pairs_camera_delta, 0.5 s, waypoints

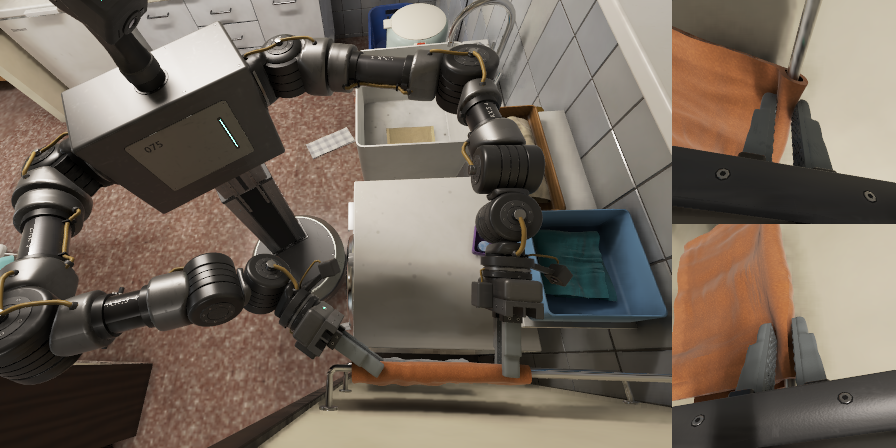R 56 208 462, 83 54 -17, -12 -13 -98, 15. L 242 200 441, -7 99 -13, -12 -14 -98, 15. Base. Camera 1042, -12 -39 -91

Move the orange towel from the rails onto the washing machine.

R: position x=-1 y=-12 z=+0 rotation rx=-0.2 ry=+0.3 rz=+0.0 grip=-1 | L: position x=-1 y=-12 z=+1 rotation rx=-0.2 ry=+0.1 rz=+0.0 grip=-1 | base forward=+0 left=+0 turn_left=+0.0
